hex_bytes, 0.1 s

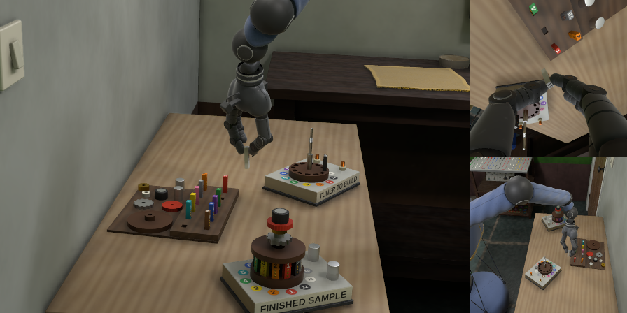R 54 582 1722, 4 95 30, -68 -19 71, 15, tips 0 -12 176, 15 11 179, -15 39 178. Base. Camera 718, 1 33 94, 100 -4 0

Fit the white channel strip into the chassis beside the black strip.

73881F81687B780A17FF3800800800800800800800800800800800800
